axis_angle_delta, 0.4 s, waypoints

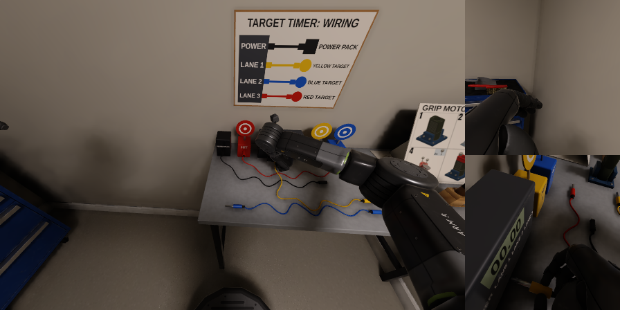R 589 -183 29, 42 18 -89, -11 -96 -24, 3, tips 17 33 107, 19 57 107, 6 45 64, -10 43 56, -22 41 51. L 362 482 376, 78 16 -60, -9 -93 -36, 96, tips 15 12 123, 21 -106 124, 4 -106 125, -13 -107 122, -28 -104 102. Base. Head 0 38. Camera 113 2 503, 74 0 -67, 0 -100 0

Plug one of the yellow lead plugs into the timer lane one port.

right position: 1.1 -0.2 0.1; rotation: -0.03 -0.23 0.97 2.1; gripper: 0.1; thumb: 0.0 0.2 -0.1; index: 0.1 -0.4 -0.2; middle: 0.0 0.0 0.0; ring: 0.0 0.0 0.0; little: 0.1 -0.1 0.1
left position: 0.0 0.0 0.0
base: 0.0 0.0 0.0
head: 0.1 0.0
